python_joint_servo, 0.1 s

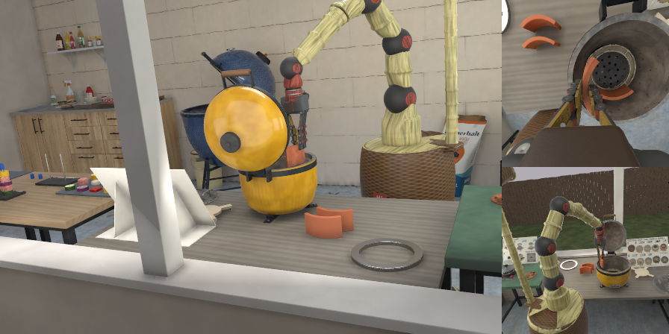R joints 14 1 28 98 1 53 -30, 522 -116 270, 0 1 -100, 28 -96 -1, 13. Torso joints 193. Base. Camera 1833 1170 671, -62 -74 -25, -75 66 -11
arm.servo_j([0.241, 0.019, 0.481, 1.715, 0.017, 0.930, -0.532])
arm.gripper.move(0.013)
torso.move(0.193)
base.move(0.000, 0.000, 0.000)

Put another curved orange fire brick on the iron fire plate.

arm.servo_j([0.271, 0.058, 0.536, 1.733, 0.018, 0.820, -0.677])
arm.gripper.move(0.001)
